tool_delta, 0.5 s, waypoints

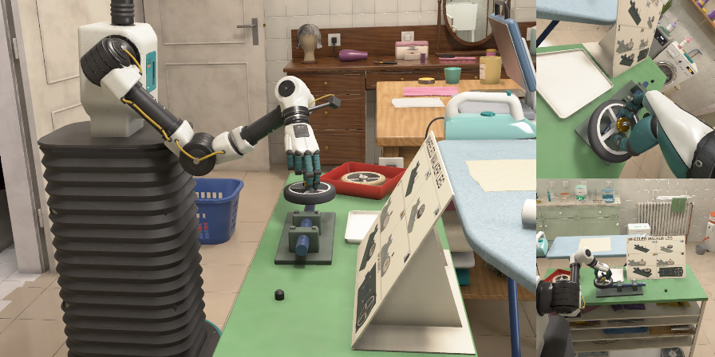R 77 481 1577, 0 100 0, 15 0 -99, 40, tips 15 19 124, 24 74 125, 6 74 125, -10 40 66, -22 39 59. Base. Camera 588, -1 29 96, 100 4 0

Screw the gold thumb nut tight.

R499501500499500385488t500505500i500493500m500493500r500500500l500500500 B500500500
